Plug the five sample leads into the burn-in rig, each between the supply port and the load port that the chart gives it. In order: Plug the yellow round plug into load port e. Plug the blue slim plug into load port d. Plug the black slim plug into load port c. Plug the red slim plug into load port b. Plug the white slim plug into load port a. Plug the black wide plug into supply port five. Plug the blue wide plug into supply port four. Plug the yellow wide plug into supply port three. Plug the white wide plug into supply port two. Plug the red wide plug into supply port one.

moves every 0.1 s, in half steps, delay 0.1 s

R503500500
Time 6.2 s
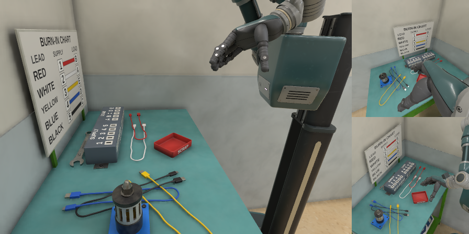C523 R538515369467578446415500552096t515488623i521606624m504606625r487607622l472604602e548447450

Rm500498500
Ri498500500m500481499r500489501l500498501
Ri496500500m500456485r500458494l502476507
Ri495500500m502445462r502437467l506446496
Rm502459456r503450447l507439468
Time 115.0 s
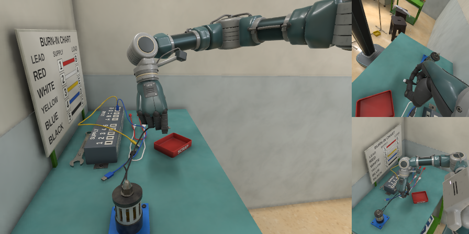C523 R496562379515596524516522404001t519535606i519558608m506545562r490543556l478542551e549497430

R472478547512524526500
R469486547514524527500
R467492548514524527500
R465496551515524526500
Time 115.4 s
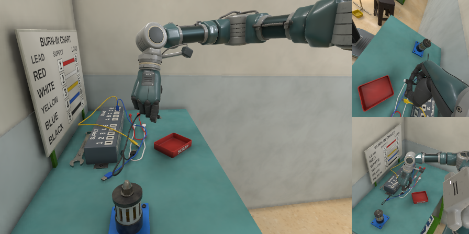C523 R489558389501595531494531405001t519535606i519558608m506545562r490543556l478542551e556494435

R464498553515524526500
R462498554515524526500t501508496i501492496
R461498556515524526500t501509495i502490495m500500501
R460498558515524526500t501511494i502489494e512490507
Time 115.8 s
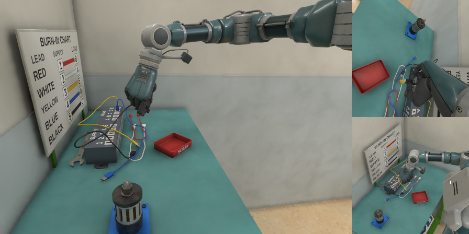C523 R480558401490590542471537412001t519535606i518558608m506545562r490543556l478542551e561494437

R460498558512524526500t501513493i502488492e507492504
R458496556511524527500t501515492i502486491
R458500556512524526500t502516490i504485490
R458498553514524527500
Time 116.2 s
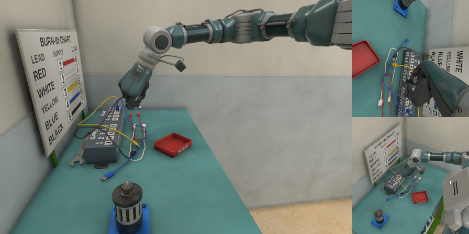C523 R470557414482584552449537422001t519535606i518558608m506545563r490543556l478542551e563492439

R458498551513524529500
R460500550511524527500
R462500549512524526500
R462502546514524527500
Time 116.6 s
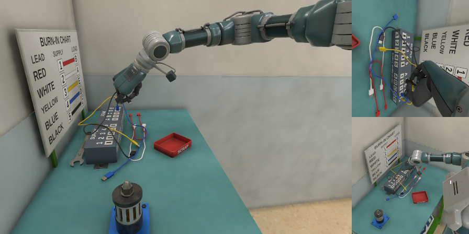C523 R460557427477574563428530438001t520535606i518558608m506545563r490543556l478542551e562494438

R464506543514524527500
R467508540514524527500
R469512537515524526500
R470516532515524526500
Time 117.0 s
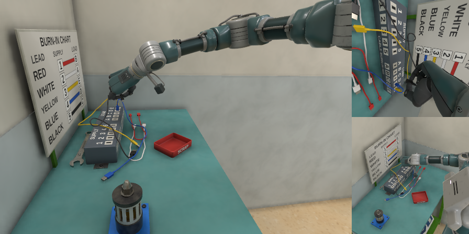C523 R452558436476562574413520455001t520535606i518558608m506545563r490543556l478542551e558497436

R473520532516524524500
R477524528516524524500
R481526523518526523500
R487528515517524520500
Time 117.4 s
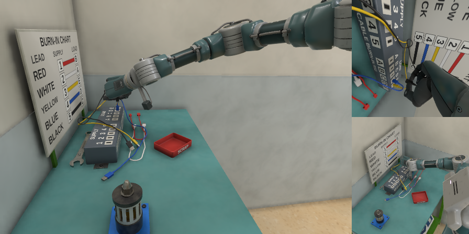C523 R446562442479551583405510470001t520535606i518558608m506545563r490543556l478542551e554501433

R494532508514520517500
R500534503509512511500t500514492i503487492e474524475
R503532500t500513493i503488493m500500499
R501516498t499508496i502492496
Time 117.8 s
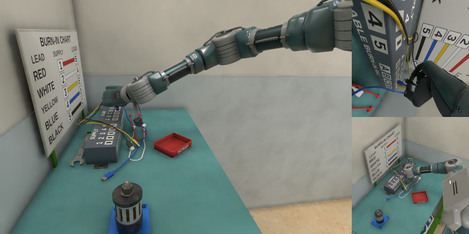C523 R445569445485542589402502482001t520535606i518558608m506545563r490543556l478542551e547508427

R504506498502500501500t499507497i500493496
Ri497493495
hold
hold
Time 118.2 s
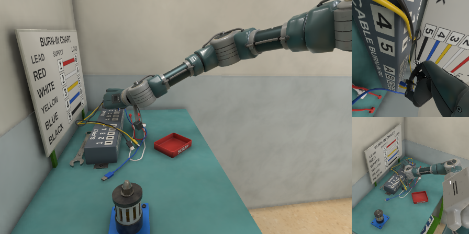C523 R445570445484541590402502482001t518535607i519558608m506545562r490543556l478542551e547509426

R501498498
R501502496
R502506494497500503500
R502508494
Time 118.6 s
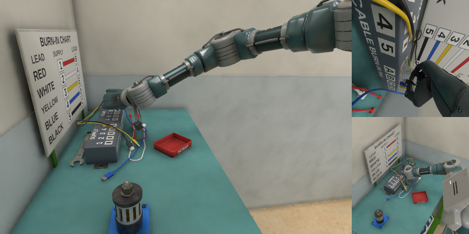C523 R445571444484542589402501482001t518535607i519558608m506545562r490543556l478542551e546509426

R503508497
Rt502507496i501493496
hold
hold
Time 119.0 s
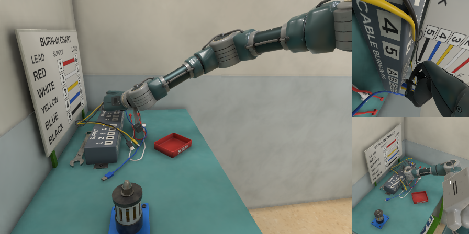C523 R445572444484542589402500482001t519535607i519558608m506545562r490543556l478542551e546510425

hold
hold
R504500501
hold
R504500498
